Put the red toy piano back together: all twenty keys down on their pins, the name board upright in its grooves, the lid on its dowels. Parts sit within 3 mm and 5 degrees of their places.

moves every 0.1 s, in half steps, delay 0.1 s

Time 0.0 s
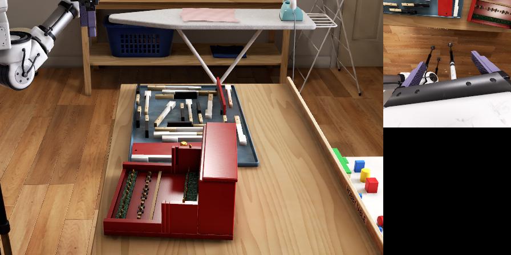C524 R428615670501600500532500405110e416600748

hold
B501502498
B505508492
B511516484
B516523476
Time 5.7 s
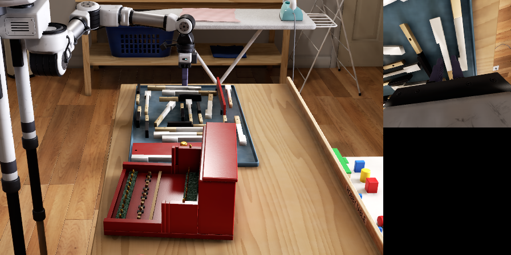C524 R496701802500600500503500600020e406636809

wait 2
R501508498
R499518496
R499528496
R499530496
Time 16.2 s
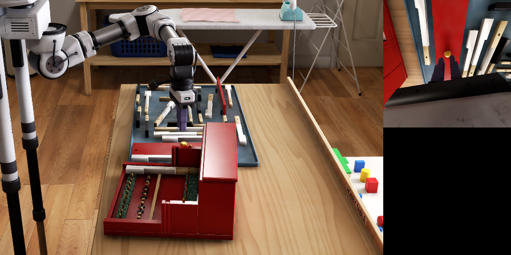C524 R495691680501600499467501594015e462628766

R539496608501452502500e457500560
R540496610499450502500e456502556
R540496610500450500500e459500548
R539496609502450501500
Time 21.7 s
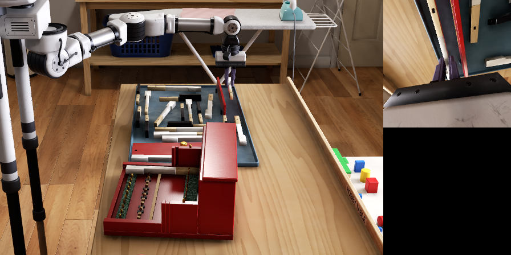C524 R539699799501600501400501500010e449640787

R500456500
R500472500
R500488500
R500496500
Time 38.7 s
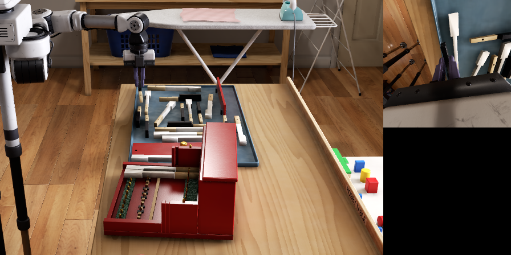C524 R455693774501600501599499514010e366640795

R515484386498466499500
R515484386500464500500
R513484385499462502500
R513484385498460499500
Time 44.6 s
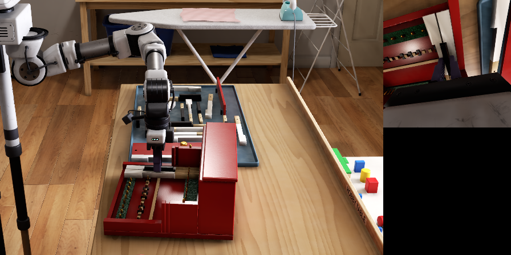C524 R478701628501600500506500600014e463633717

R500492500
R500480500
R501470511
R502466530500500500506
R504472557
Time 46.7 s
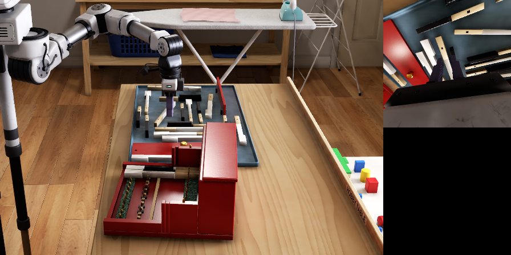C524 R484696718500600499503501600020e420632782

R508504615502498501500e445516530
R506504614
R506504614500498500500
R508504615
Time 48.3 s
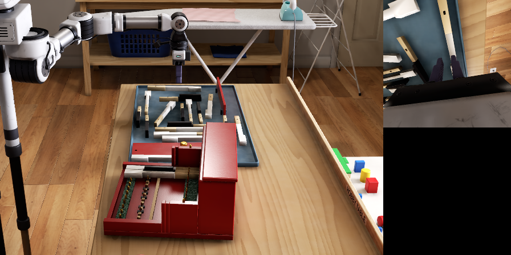C524 R491701810500600499501501600020e402642792

R500504506
hold
hold
hold
R502508501
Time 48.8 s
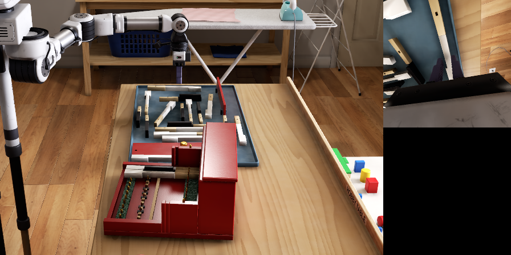C524 R491702813500600500501500600020e403643792

R501518502
R501526502
R500528500502500501500
R500522500
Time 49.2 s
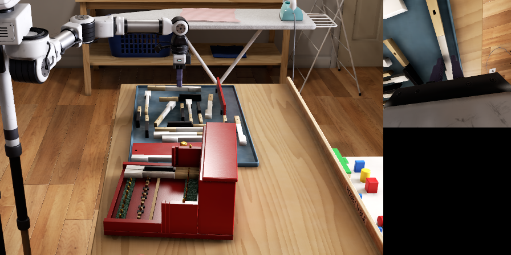C524 R491706813500600500501500600020e403644792

R500514500
hold
hold
R500500500500500500489
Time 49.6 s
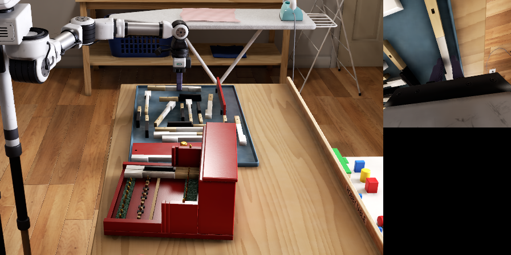C524 R491709813500600501501499600020e403646792

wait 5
R500500500500500500493
hold
hold
R500486500
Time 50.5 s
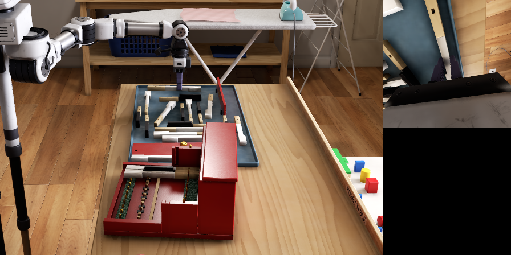C524 R491709813500600501501499600016e403646792

R499472496
R497460480
R495456461
R492462429
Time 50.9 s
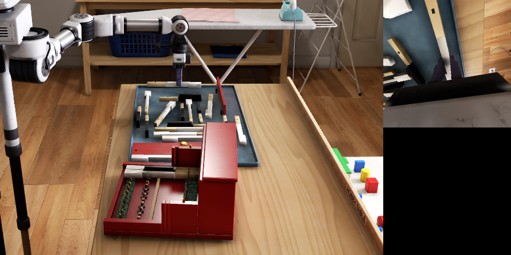C524 R491703810500600501501499600016e402643792

R491470403500506500500
R489480388500520500500
R488484386498536501500
R488486384498548501500e494494500
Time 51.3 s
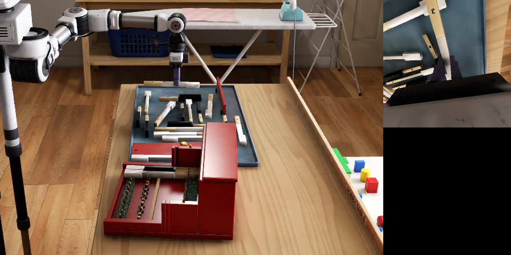C524 R489697790501600502510498599016e398638793

R488486384500556500500e507498498
R488486384500562500500
R488486386500568500500
R490486386499572502500
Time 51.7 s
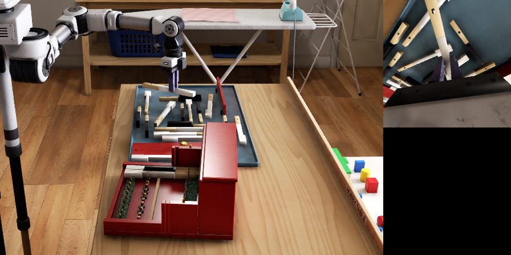C524 R486694766501600501550498587016e398637792

R490486386499574502500
R489488388498576499500
R489488390498578499500
R490486393500578500500
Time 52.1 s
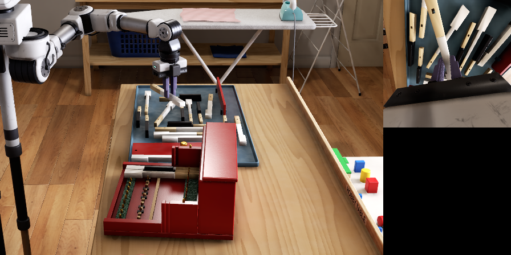C524 R483691742501600501588498548016e404636790

R489486395500578500500
R489488397499578502500
R489488397499576502500
R491488397500576500500
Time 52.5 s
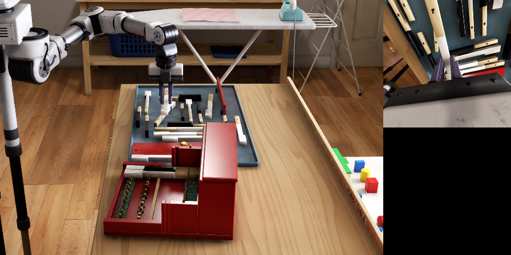C524 R481689720501600501600499492016e415635785

R489488397500578500500
R489488395500578500500
R489486390500576500500
R489486388500576500500
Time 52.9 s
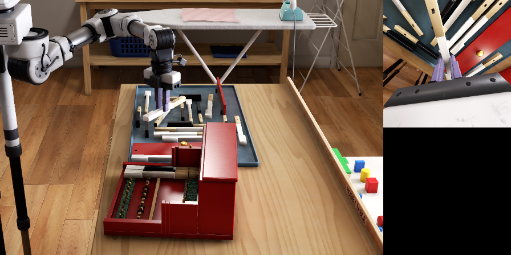C524 R478686698501600501580499440016e429635777

R488486386498574499500
R488486386498572499500
R488486386500568500500
R488486386500562500500
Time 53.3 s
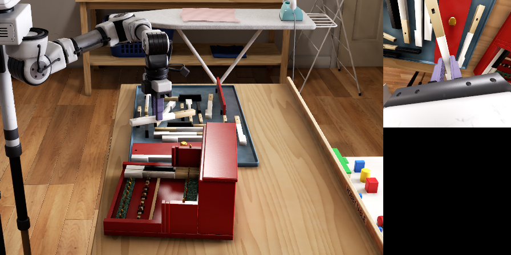C524 R476683674501600500538499407016e444635762

R488488386500556500500
R488486386500546500500
R488486384500536500500
R487486383498522499500
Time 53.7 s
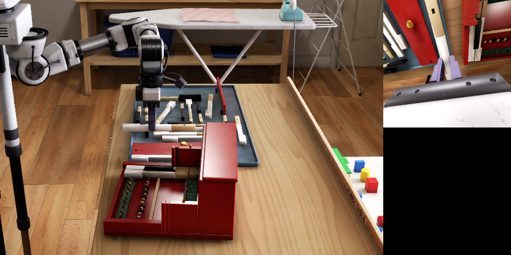C524 R473680650501600500500500400016e456633741

R488488386
R491494395
R495506405
R503530432
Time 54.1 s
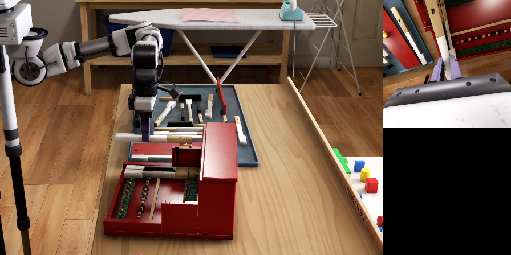C524 R471678627501600500494500400016e462631719

R514552460
R524568484
R525574495
R519558499500500500500
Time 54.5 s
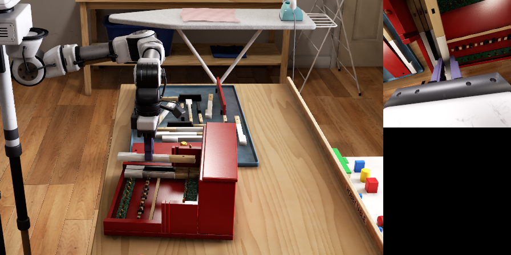C524 R474690619501600500494500400016e464635710

R513536500
R506516502
hold
R500500500
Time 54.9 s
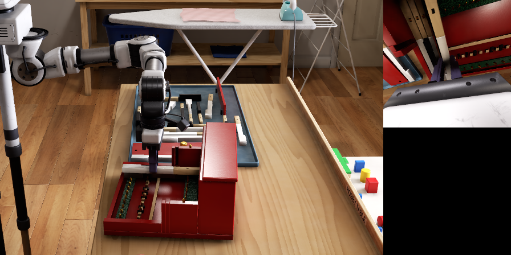C524 R476697619501600500494500400016e465640709

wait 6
R500502500
R502506499
R502510499502500501500
R502512499
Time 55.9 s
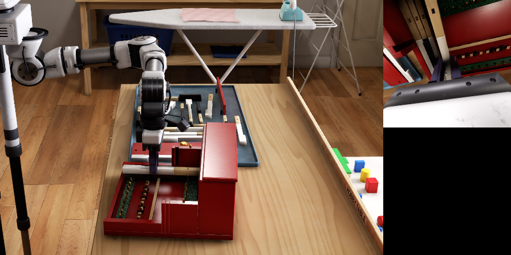C524 R476697619501600500494500400016e465640709

R500512500
R500512500
R500512500
R500512500
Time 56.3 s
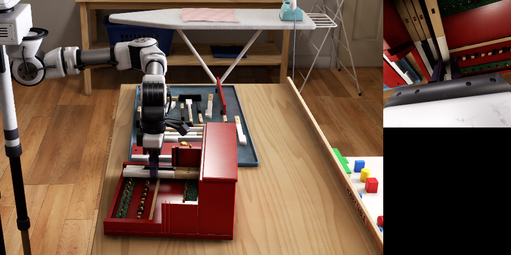C524 R476700619501600500494500400016e465641709

R500510500
R500510500
R500512500
R500512500
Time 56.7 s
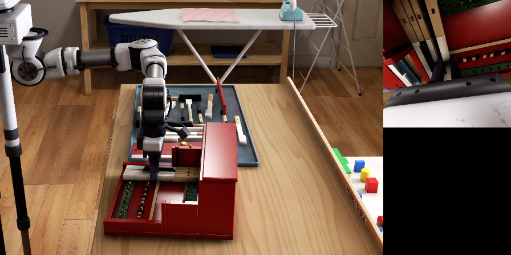C524 R476702619501600500494500400016e465643709

hold
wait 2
R500500500500500500510
R500500500500500500508
hold
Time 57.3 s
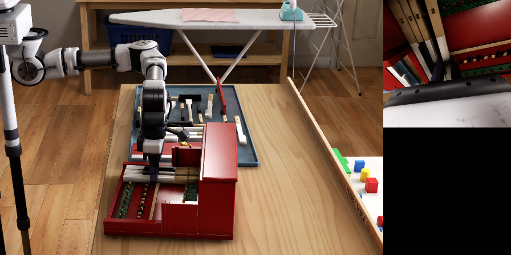C524 R476704619501600500494500400016e465643709

hold
R499498502
R499486502
R499472504
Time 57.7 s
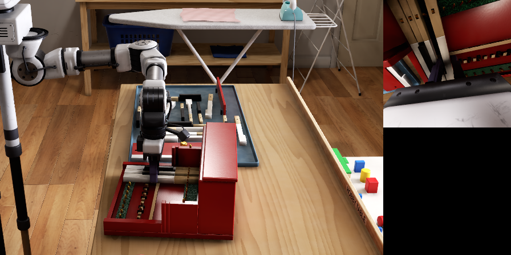C524 R476703619501600500494500400024e465643709

R503460518
R506458537500498500491
R512468566500492500500e493492567
R514484592500482500500
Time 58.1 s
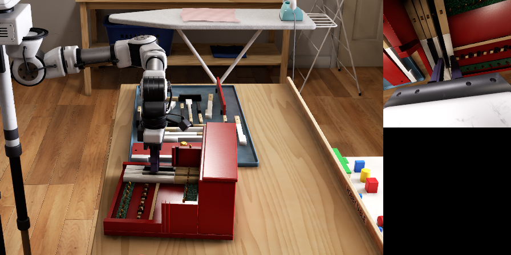C524 R477696623501600500494500400015e465640712

R516496607500464500500
R517500611500446500500
R516502609500434500500
R517504605500426500500
